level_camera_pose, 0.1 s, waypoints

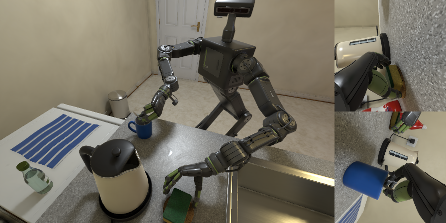R -117 447 520, -88 41 -24, 26 0 -97, 5, tips 15 35 124, 24 54 126, 6 57 125, -10 42 57, -22 42 52. L 46 532 218, -37 64 -67, 89 5 -45, 82, tips 15 2 125, 21 -95 126, 4 -95 125, -13 -95 122, -27 -93 108. Camera 559, 0 62 78, 100 0 0
R471612380412541476526500403005t500500500i500500500m500500500r500500500l500500500 L512633304463564433589505455082t500500500i500500500m500500500r500500500l500500500

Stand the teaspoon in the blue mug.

R471612380412541476526500403000t501509497i499495498m500496498 L512633304463564433589505454083t500501500i500499499l499497499
